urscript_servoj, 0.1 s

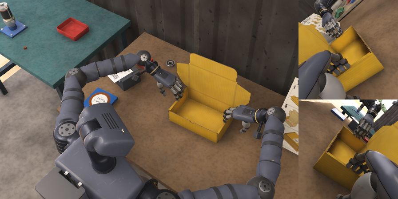R joints 76 39 -72 63 126 -78 -77, 600 -169 80, 1 26 -97, -8 96 26, 65, tips 15 8 124, 21 87 125, 4 89 124, -13 86 122, -28 88 109. L joints 83 47 -85 80 130 -60 -65, 574 154 79, 4 -24 -97, -8 97 -24, 65, tips 15 -8 124, 21 -87 125, 4 -89 124, -12 -86 121, -27 -88 109. Torso joints 559. Base. Camera -245 -552 1370, 44 46 -77, 64 -76 -9
servoj([1.3335, 0.6782, -1.2506, 1.1017, 2.2002, -1.3574, -1.3405]) # right
rq_move(82) # right
set_thumb([0.015, 0.008, 0.124]) # right
set_index([0.021, 0.087, 0.125]) # right
set_middle([0.004, 0.089, 0.124]) # right
set_ring([-0.013, 0.086, 0.122]) # right
set_little([-0.028, 0.088, 0.109]) # right
servoj([1.4442, 0.8264, -1.4922, 1.4033, 2.2651, -1.0444, -1.1401]) # left
rq_move(83) # left
set_thumb([0.015, -0.008, 0.124]) # left
set_index([0.021, -0.087, 0.125]) # left
set_middle([0.004, -0.089, 0.124]) # left
set_ring([-0.012, -0.086, 0.121]) # left
set_little([-0.027, -0.088, 0.109]) # left
set_torso([0.559])
set_base([0.000, 0.000, 0.0000])

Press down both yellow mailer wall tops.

servoj([1.3382, 0.6522, -1.2787, 1.0708, 2.1649, -1.3731, -1.3333]) # right
rq_move(122) # right
set_index([0.021, 0.083, 0.125]) # right
set_middle([0.005, 0.080, 0.127]) # right
set_ring([-0.013, 0.085, 0.122]) # right
servoj([1.4489, 0.8035, -1.5137, 1.3766, 2.2431, -1.0698, -1.1259]) # left
rq_move(125) # left
set_thumb([0.014, -0.008, 0.125]) # left
set_index([0.021, -0.082, 0.126]) # left
set_middle([0.005, -0.080, 0.127]) # left
set_torso([0.557])
set_base([0.000, 0.000, 0.0002])
